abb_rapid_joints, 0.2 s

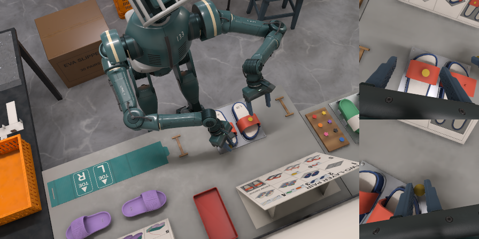R joints 75 4 -83 77 -126 64 37, 552 121 89, 44 34 -83, 63 -78 1, 20. L joints 54 66 -46 127 -123 90 57, 464 294 174, 53 6 -85, 10 -99 0, 79. Torso joints 342. Base. Camera 929 -213 1364, -42 12 -90, 36 93 -4
T_ROB_R: MoveAbsJ [74.9,3.9,-83.4,77.2,-126.0,64.3,37.1], vmax, fine, tool0;
T_ROB_R: g_MoveTo 19.9;
T_ROB_L: MoveAbsJ [54.3,65.9,-46.2,126.8,-122.7,89.6,56.6], vmax, fine, tool0;
T_ROB_L: g_MoveTo 79.2;
Set_torso [341.7];
Set_base [0.0,0.0,0.0];

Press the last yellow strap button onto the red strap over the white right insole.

T_ROB_R: MoveAbsJ [76.3,5.0,-82.9,87.5,-125.5,69.6,41.8], vmax, fine, tool0;
T_ROB_R: g_MoveTo 14.9;
T_ROB_L: MoveAbsJ [53.9,73.1,-42.6,124.4,-117.1,87.8,53.6], vmax, fine, tool0;
T_ROB_L: g_MoveTo 110.0;
Set_base [-0.1,-0.1,0.0];
